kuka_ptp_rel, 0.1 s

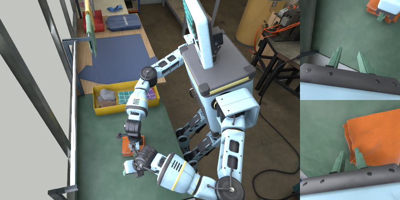R joints 100 -16 -102 52 90 -65 74, 487 178 31, 2 19 -98, -8 -98 -19, 26. L joints 95 67 -73 108 78 -72 -43, 527 337 163, 34 -16 -93, -94 -13 -32, 44. Torso joints 445. Base. Camera 522 714 1086, -14 -65 -75, -98 19 2

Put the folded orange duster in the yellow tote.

R: PTP_REL {A1 -0.30, A2 -0.06, A3 0.30, A4 -0.12, A5 -0.02, A6 0.47, A7 -0.14}
